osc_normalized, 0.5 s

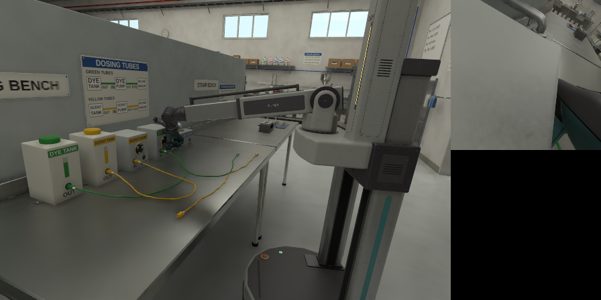R 770 -214 43, 24 8 -97, -32 -94 -16, 0, tips 15 37 104, 19 59 104, 7 32 69, -7 28 63, -17 31 56. Base. Camera 355 1099 443, 8 -96 -27, -99 -10 6

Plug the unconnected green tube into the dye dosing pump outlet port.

[0.028, -0.007, -0.001, -0.004, -0.003, -0.049, 1.00, 0.001, -0.003, 0.019, 0.000, -0.009, -0.016, 0.000, 0.000, 0.000, 0.000, 0.000, 0.000, 0.000, 0.000, 0.000, 0.000, 0.000, 0.000]
